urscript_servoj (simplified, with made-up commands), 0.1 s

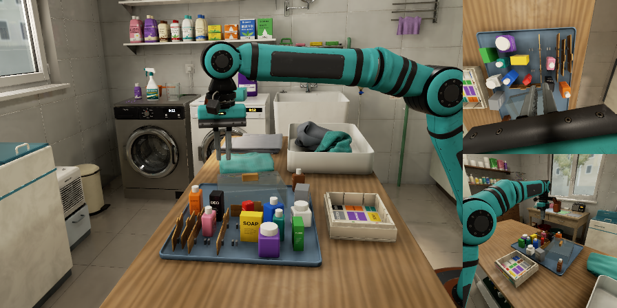R joints -25 23 62 0 95 95, 810 341 1033, 0 0 -100, 94 33 0, 12. Base. Camera 541 1150 1293, 28 -91 -29, -96 -29 -3
servoj([-0.4281, 0.4069, 1.0743, -0.0043, 1.6559, 1.6633])
rq_move(227)
set_base([0.000, 0.000, 0.0000])

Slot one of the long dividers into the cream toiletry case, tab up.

servoj([-0.4293, 0.4025, 1.2233, 0.0029, 1.5088, 1.8305])
set_base([0.000, 0.000, -0.0002])
